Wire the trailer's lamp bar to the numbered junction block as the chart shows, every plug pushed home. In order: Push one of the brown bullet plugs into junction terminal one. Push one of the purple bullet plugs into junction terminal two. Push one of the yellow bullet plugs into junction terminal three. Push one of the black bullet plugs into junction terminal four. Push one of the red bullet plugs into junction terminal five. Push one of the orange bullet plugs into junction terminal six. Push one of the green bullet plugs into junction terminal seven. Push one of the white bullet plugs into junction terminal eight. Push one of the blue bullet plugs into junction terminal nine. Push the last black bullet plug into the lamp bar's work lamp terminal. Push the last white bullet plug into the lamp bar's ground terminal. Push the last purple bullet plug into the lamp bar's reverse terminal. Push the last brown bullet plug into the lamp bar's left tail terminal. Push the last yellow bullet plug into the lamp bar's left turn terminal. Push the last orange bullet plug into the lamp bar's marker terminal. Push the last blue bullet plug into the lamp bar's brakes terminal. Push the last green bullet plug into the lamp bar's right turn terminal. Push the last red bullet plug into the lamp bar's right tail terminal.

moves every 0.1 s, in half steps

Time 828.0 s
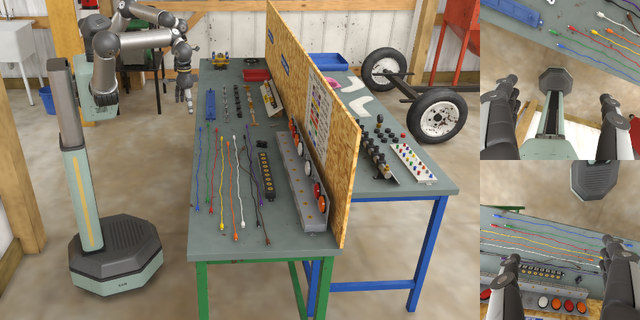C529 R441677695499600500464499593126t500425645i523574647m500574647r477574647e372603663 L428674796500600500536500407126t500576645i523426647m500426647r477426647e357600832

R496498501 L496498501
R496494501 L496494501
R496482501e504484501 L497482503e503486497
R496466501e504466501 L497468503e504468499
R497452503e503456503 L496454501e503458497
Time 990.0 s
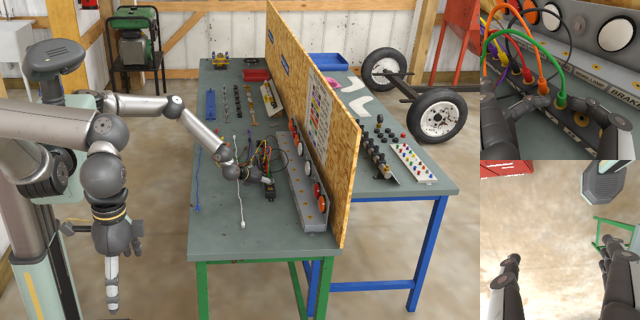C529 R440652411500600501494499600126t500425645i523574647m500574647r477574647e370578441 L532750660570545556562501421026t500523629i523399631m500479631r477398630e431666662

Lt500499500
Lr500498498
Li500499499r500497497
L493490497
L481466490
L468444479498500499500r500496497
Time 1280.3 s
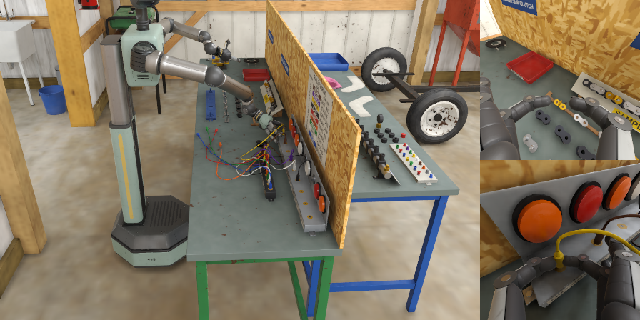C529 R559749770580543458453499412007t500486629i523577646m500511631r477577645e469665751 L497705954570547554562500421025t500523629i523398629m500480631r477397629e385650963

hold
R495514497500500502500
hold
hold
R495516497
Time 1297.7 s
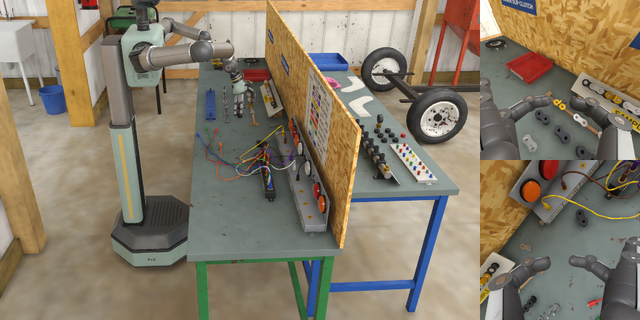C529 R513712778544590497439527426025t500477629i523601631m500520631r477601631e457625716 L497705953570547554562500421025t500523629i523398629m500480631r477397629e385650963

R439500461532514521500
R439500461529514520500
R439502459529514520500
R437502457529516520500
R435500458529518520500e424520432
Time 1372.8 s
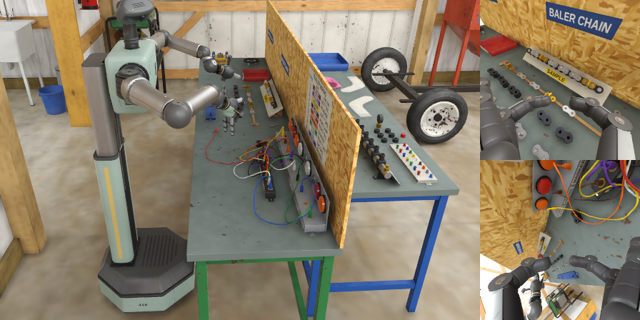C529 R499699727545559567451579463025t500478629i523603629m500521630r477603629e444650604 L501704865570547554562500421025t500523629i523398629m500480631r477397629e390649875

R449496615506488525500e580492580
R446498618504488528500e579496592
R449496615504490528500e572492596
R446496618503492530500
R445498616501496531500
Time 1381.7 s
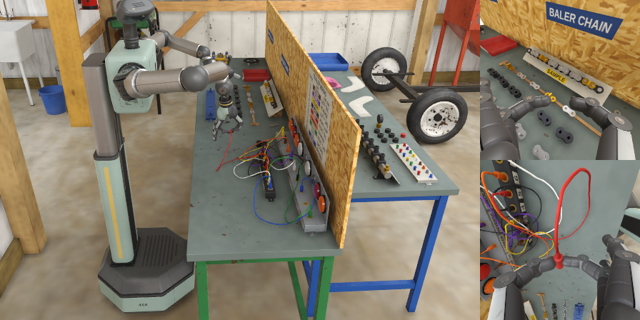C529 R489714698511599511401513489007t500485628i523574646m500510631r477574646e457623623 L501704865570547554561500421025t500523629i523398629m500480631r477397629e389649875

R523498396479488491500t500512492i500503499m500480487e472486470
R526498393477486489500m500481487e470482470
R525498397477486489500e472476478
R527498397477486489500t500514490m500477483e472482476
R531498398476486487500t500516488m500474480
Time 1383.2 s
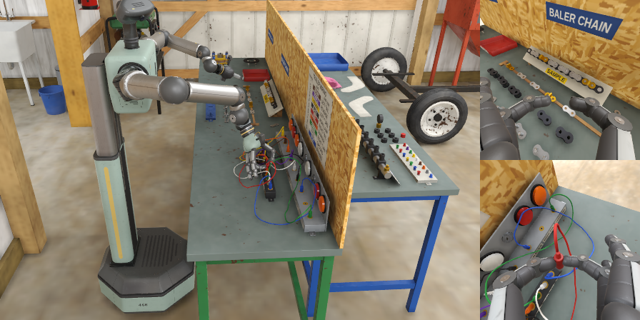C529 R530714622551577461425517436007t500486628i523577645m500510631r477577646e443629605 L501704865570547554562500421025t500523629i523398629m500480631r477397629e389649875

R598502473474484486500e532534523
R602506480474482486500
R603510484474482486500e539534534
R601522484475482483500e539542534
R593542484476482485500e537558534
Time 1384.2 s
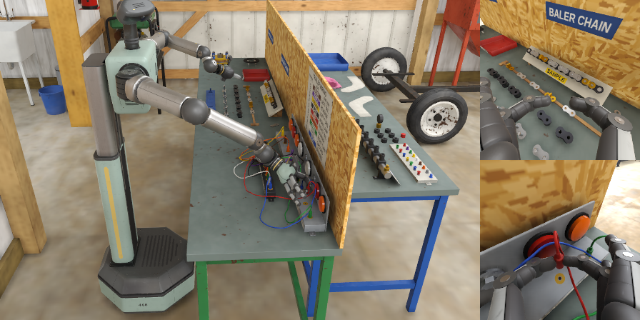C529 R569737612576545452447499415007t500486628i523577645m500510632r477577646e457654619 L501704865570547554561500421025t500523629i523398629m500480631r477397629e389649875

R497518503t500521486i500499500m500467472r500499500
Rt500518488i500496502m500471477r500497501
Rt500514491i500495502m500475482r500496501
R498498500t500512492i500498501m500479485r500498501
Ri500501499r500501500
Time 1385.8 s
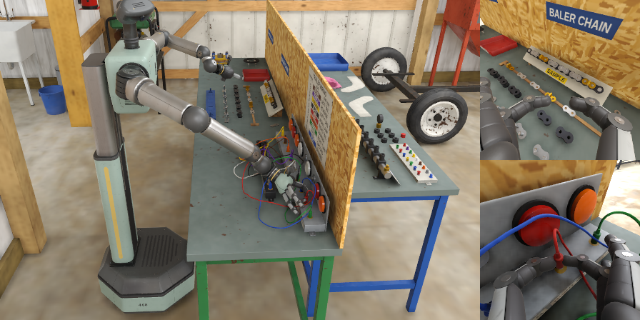C529 R568747613577542452447500415007t500485629i523577646m500510632r477577645e458662621 L501704865570547554562500421025t500523629i523398629m500480631r477397629e389649875

R498508500t500518488m500471477
R498508500t500520486m500468473r500501500
Rt500522484m500466469
Rt500524481m500464464
hold
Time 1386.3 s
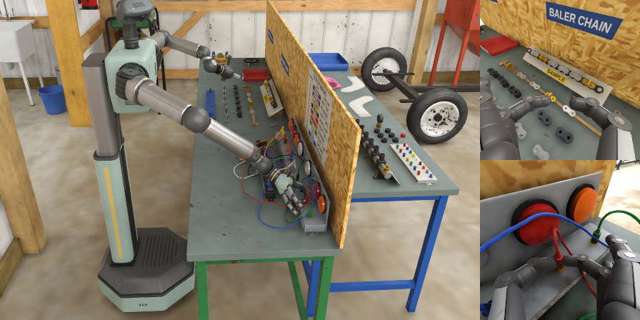C529 R568747613577542452447500415007t500486629i523578645m500510632r477578645e458663622 L501704865570547554562500421025t500523629i523398629m500480631r477397629e390649875

hold
R496506501
R496508501
R496510501
R496512501
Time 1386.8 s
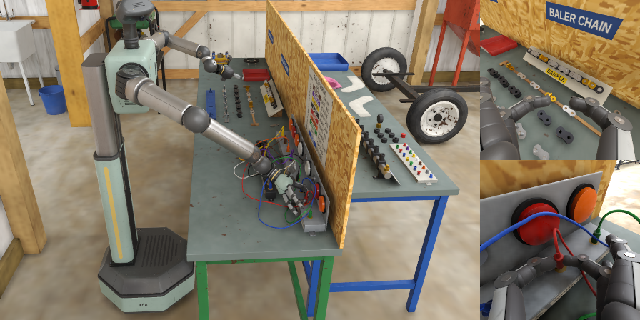C529 R568747613577542452447500415007t500486629i523578645m500511632r477578645e458663622 L501704865570547554562500421025t500523629i523398629m500480631r477397629e390649875

R496514501
R496514501
R496516501
R494516501
R494518501
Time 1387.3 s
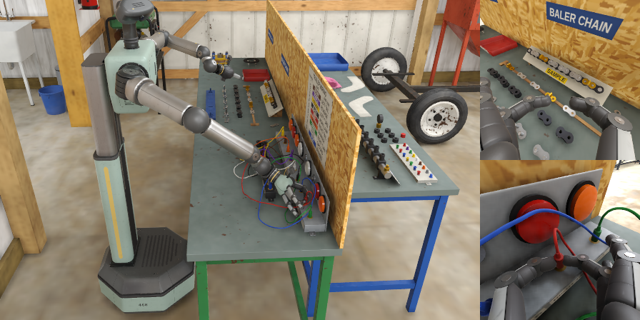C529 R568749613577542452447500415007t500486629i523578645m500511632r477578645e458664622 L501704865570547554562500421025t500523629i523398629m500480631r477397629e390649875

hold
R494514501
hold
R494516501
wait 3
R494518501
R494520501
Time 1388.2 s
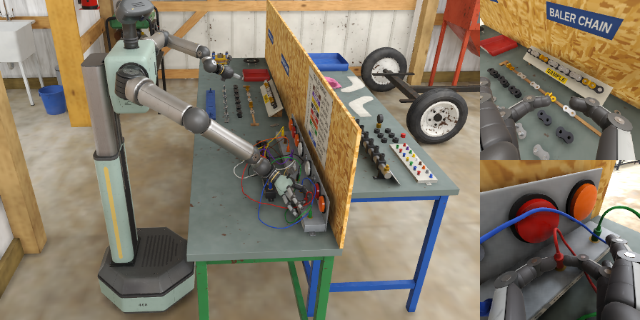C529 R568749613577542452447501415007t500486629i523578645m500511632r477578645e458664623 L501704865570547554562500421025t500523629i523398629m500480631r477397629e390649875

hold
R492522502
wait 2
R494516501t500513492m500477485
R494510501t500500501m500499500
R496506501t500499500m500500501
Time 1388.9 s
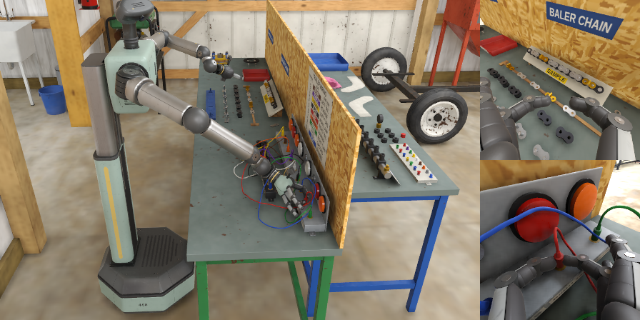C529 R567749613577542452447500415008t500486629i523578645m500511633r477578645e458664622 L501705865570547554562500421025t500523629i523398629m500480631r477397629e390649875

R498500500m500501500
Rt500499500
Rt500498500i500502499m500501499r500502499
Rt500494500i500503499m500505499r500503499
Rt500491500i500513493m500509498r500513493
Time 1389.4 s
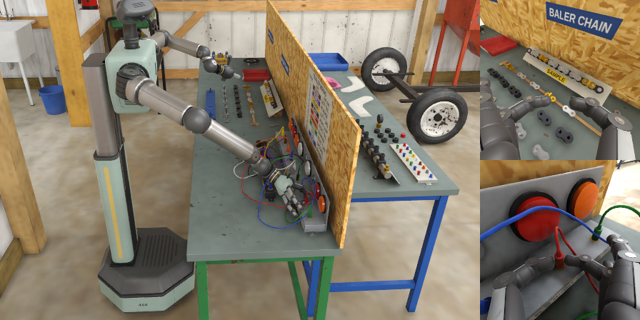C529 R568749613577543453448500415015t500482629i523580644m500515632r477580644e458664622 L501704865570547554562500421025t500523629i523398629m500480631r477397629e389649875

Ri500517490m500510498r500514492
Rt500496500i500516490m500505499r500513492
Rt500499500i500513491r500513491
R498496499t500501500i500508494m500499500r500510492
R498488499500500502500i500505496r500507494
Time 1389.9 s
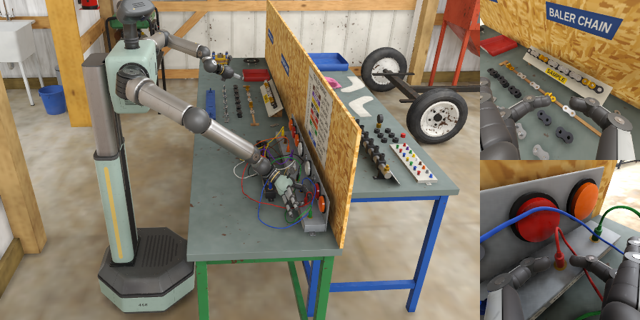C529 R568749613577543453448500415026t500477629i523601631m500521631r477600632e458663622 L501704865570547554562500421025t500523629i523398629m500480631r477397629e389649875

R499478496503500503500
R499474496503500505500
R499476496503500505500
R499486496503500503500
hold
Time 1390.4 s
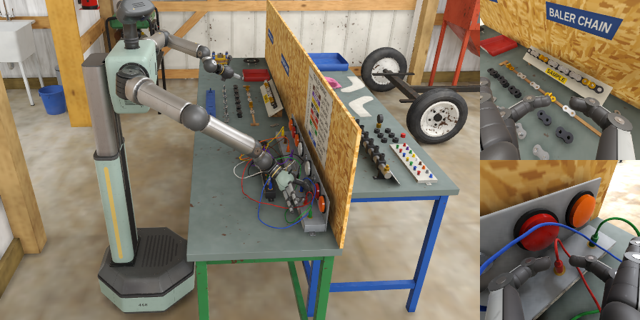C529 R568744613575547454448500415025t500478629i523603629m500521631r477599632e457660619 L501704865570547554562500421025t500523629i523398629m500480631r477397629e389649875

hold
R498498500
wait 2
Rt500503500m500496500
Rt500506500m500495500
Rt500504500m500495500
Rt500504500m500495500
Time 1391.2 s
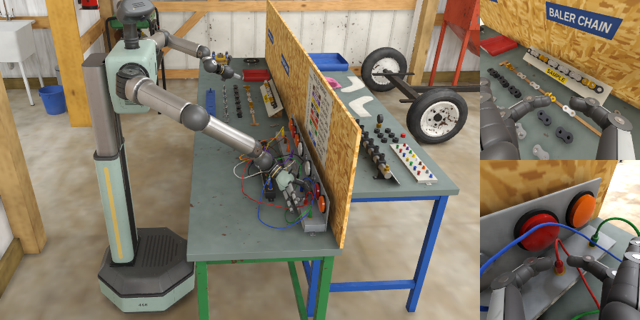C529 R568744613575547454448500415017t500482629i523603629m500517631r477599632e457660619 L501704865570547554562500421025t500523629i523398629m500480631r477397629e389649875

Rt500503500m500495500
Rt500503500m500496500
Rt500504500m500497500
Rt500500499
Rt500503498i500499501m500493497r500502498
Rt500501500i500500499m500499500r500504497
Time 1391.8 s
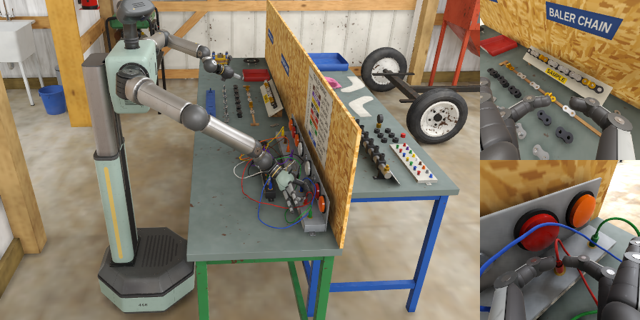C529 R568744613575547454448500415007t500485629i523602629m500510630r477599632e457660619 L501704865570547554562500421025t500523629i523398629m500480631r477397629e389649875

Rt500502499i500500499m500498499
Rt500501500i500501499m500503501
Rt500501500i500504496
Ri500504496
hold
Ri500502498
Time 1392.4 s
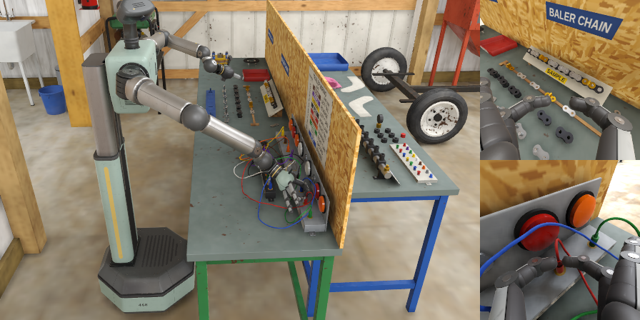C529 R568744613575547454448500415006t500487629i523600632m500511630r477603629e457660619 L501704865570547554562500421025t500523629i523398629m500480631r477397629e389649875

R498500499
R498502499
R498502499
R498502499
hold
R496502499
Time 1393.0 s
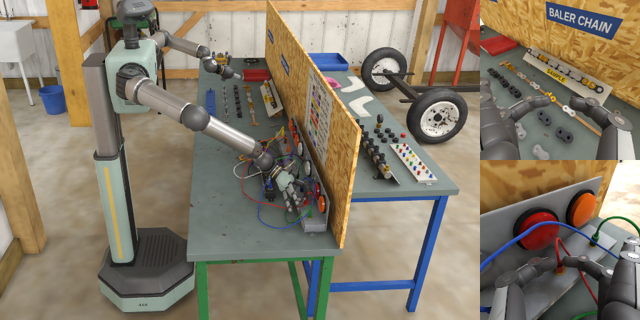C529 R568744613575547454448500415006t500487629i523599632m500511630r477603629e457660620 L501704865570547554562500421025t500523629i523398629m500480631r477397629e389649875

Rt500501501
hold
hold
R496506499
R496508499
R496510499
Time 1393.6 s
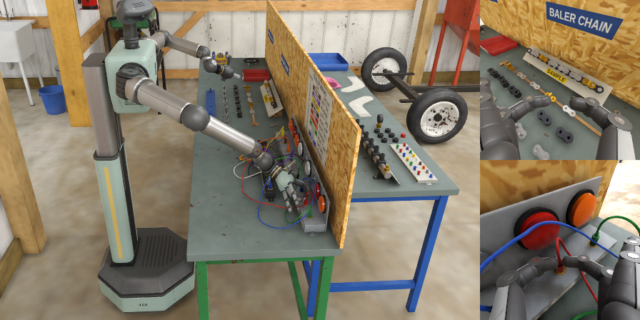C529 R568744613576546454447501415005t500488629i523599632m500511630r477603629e457660620 L501704865570547554562500421025t500523629i523398629m500480631r477397629e389649875

R495512497
R493514497
R493518497
R493520497
R491522496t500499501
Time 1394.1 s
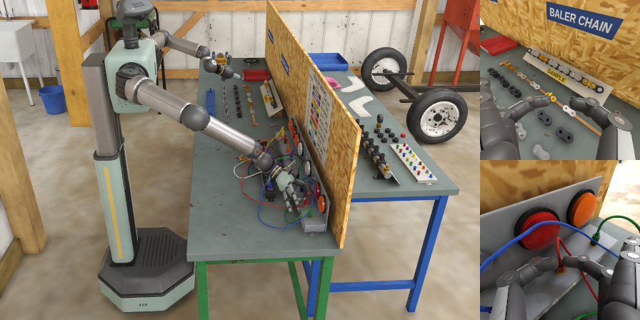C529 R568745613576546454447501415005t500488628i523599632m500511630r477603629e457661620 L501704865570547554562500421025t500523629i523398629m500480631r477397629e390649875

hold
Rt500498501
hold
Rt500498502
Rt500496502m500502500
R491516498t500492502m500506500
R491510498t500486503m500509500
R494506501t500485503
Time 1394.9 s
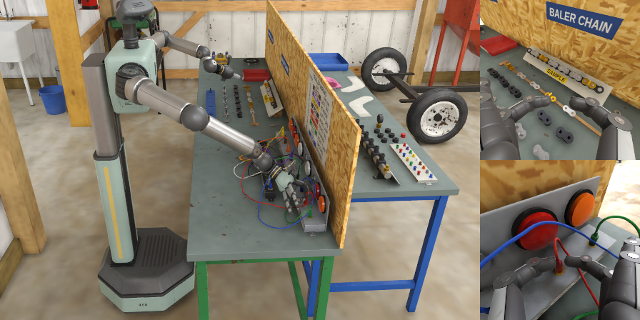C529 R568745612575546454447501415014t500484628i523599632m500516630r477603629e457660620 L501705865570547554561500421025t500523629i523398629m500480631r477397629e390649875

R497502503t500486502
R500496502t500494500
Rt500502499
hold
Rt500504500
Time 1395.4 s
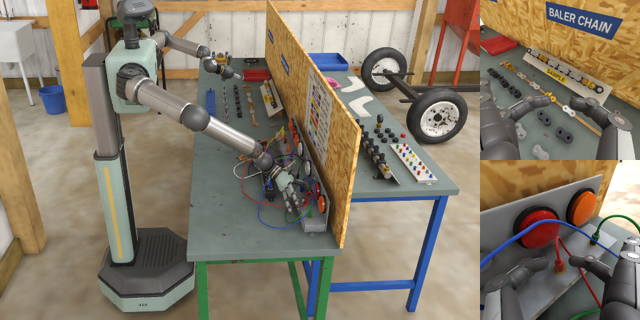C529 R568745613575547454448500415027t500475629i523599632m500520630r477603629e457660620 L501704865570547554562500421025t500523629i523398629m500480631r477397629e389649875

hold
hold
R485476508
R471452515
R450436524500500500500
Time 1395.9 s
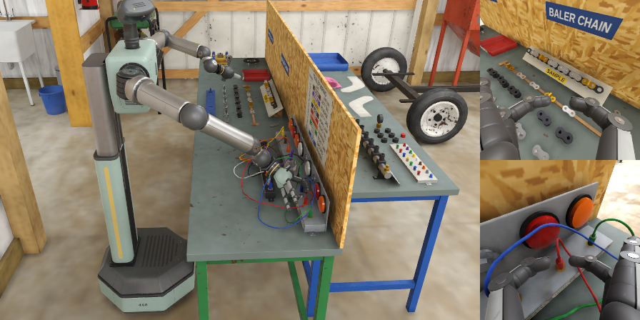C529 R565740614575547454448500415025t500477629i523599632m500520630r477603629e455657616 L501705865570547554561500421025t500523629i523398629m500480631r477397629e389649875

R435436530
R435432519
R435426503
R427430488
R417440480
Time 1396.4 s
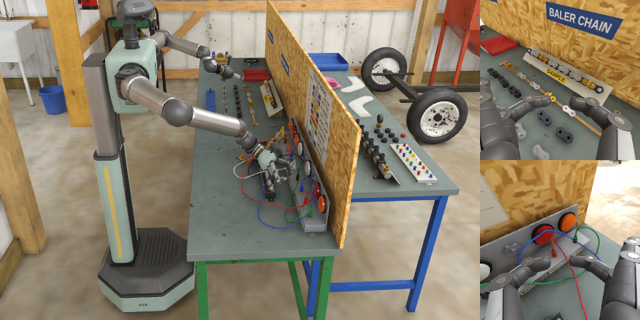C529 R547721618575547454448500415025t500477629i523599632m500520630r477603629e441647602 L501704865570547554561500421025t500523629i523398629m500480631r477397629e389649875

R412456477
R406464475
R404470475
R401474474
R404476475
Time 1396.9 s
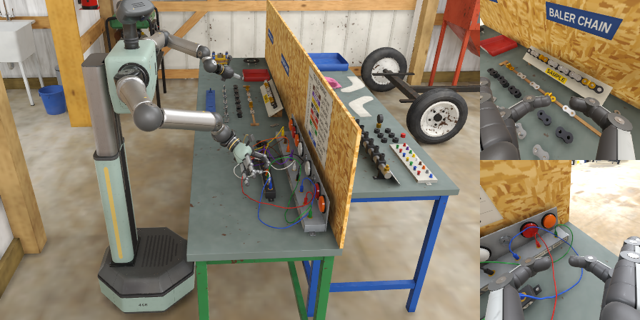C529 R522711612575547454448500415025t500478629i523599632m500520630r477603629e417646589 L501704865570547554561500421025t500523629i523398629m500480631r477397629e389649875

R402478476
R404478477
R404478475
R417482478
R433484485500500502500e408520503
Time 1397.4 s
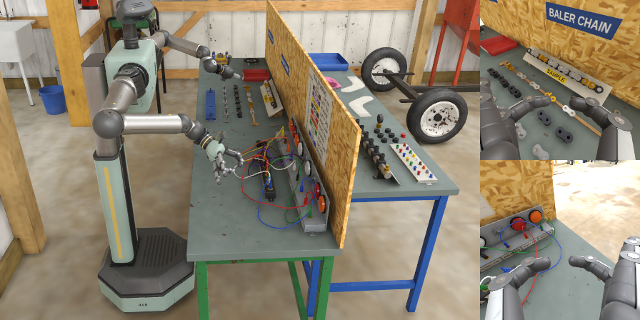C529 R497705606575547454448500415025t500478629i523599632m500520630r477603629e385650583 L501704865570547554561500421025t500523629i523398629m500480631r477397629e390649875

R461490493e449516504
Re486506501
R498502499500500500500
R500500498
hold
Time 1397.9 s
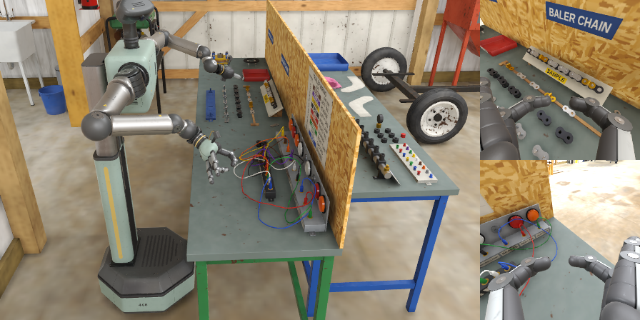C529 R492704605575547454448500415025t500478629i523599632m500520630r477603629e377652584 L501705865570547554561500421025t500523629i523398629m500480631r477397629e390649875

hold
hold
R498498500
hold
hold
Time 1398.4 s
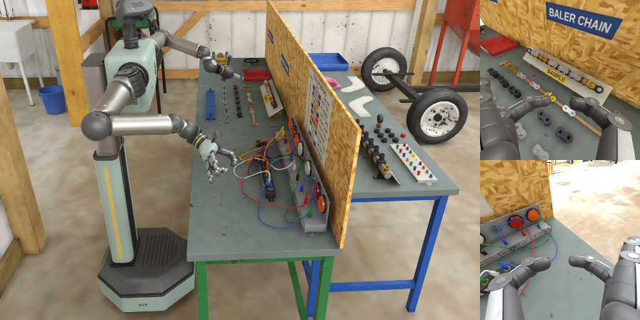C529 R492704605575547454448500415025t500478629i523599632m500520630r477603629e377652584 L501704865570547554562500421025t500523629i523398629m500480631r477397629e390649875

hold
hold
hold
hold
hold
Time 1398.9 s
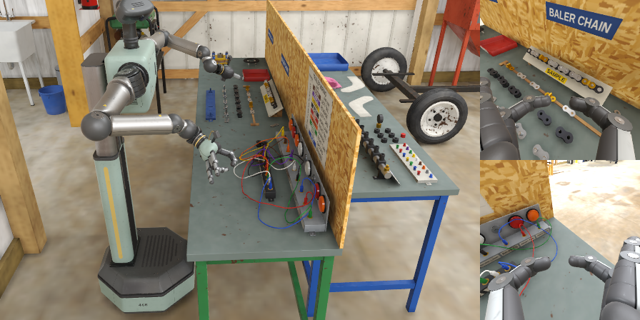C529 R492704605575547454448500415025t500478629i523599632m500520630r477603629e377652584 L501704865570547554562500421025t500523629i523398629m500480631r477397629e390649875

hold
hold
hold
hold
hold
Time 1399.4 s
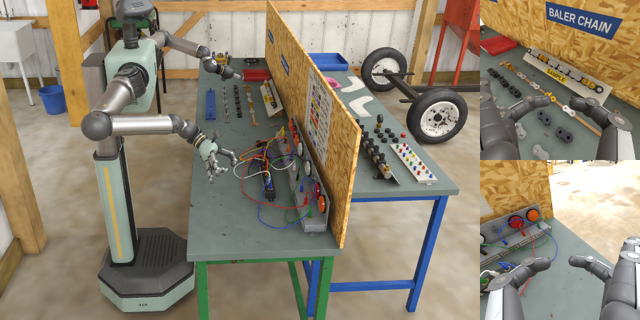C529 R492704605575547454448500415025t500478629i523599632m500520630r477603629e377652584 L501704865570547554562500421025t500523629i523398629m500480631r477397629e390649875

done
